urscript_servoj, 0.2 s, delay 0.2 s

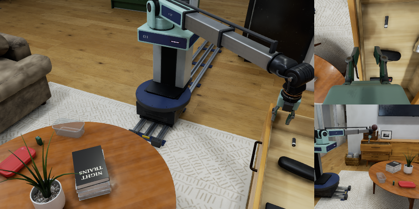R joints -52 90 267 255 8 -97 53, 606 778 684, -18 0 -98, 0 100 0, 42. Torso joints 416. Camera 1545 657 1333, -74 -34 -59, -42 91 1
servoj([-0.9162, 1.5726, 0.267, 0.255, 0.1461, -1.6865, 0.9256])
rq_move(142)
set_torso([0.416])

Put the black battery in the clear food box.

servoj([-0.9944, 1.5242, 0.289, 0.278, 0.2060, -1.6582, 1.0068])
rq_move(156)
